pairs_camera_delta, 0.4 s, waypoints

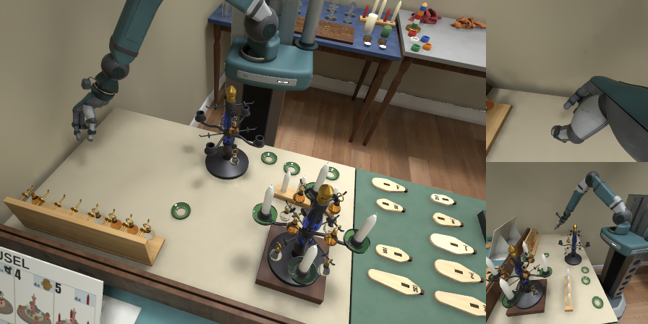R -485 -79 934, -7 99 10, -88 -11 47, 23, tips 15 20 124, 15 74 126, 7 43 74. Base. Camera 785, 8 -67 -73

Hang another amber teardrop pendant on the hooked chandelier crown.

position x=-64 y=+116 z=-96 rotation rx=+1.6 ry=-10.7 rz=-5.5 grip=-1 thumb thumb_x=+0 thumb_y=+0 thumb_z=+0 index index_x=+0 index_y=+0 index_z=+0 middle middle_x=+0 middle_y=+0 middle_z=+0 | base forward=+0 left=+0 turn_left=+0.0
